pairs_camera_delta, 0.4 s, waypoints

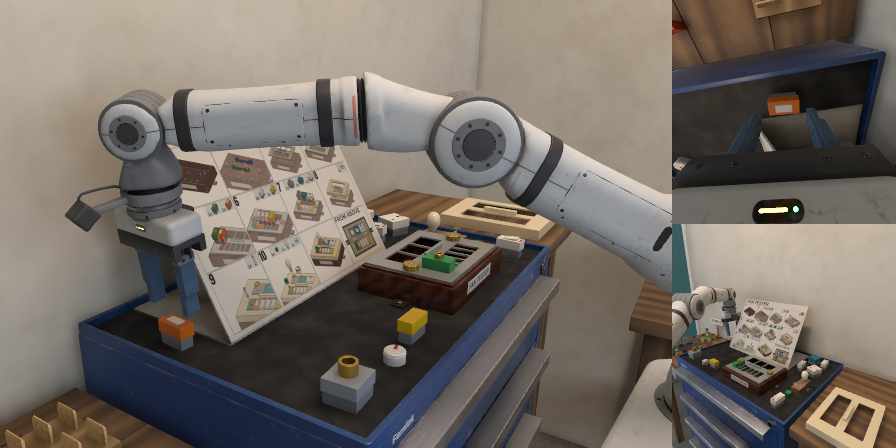R -207 94 760, 7 92 39, -79 -19 58, 57. Camera 389, 1 -95 -30

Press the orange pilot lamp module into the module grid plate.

position x=+0 y=+22 z=+9 rotation rx=+0.0 ry=+0.1 rz=+0.1
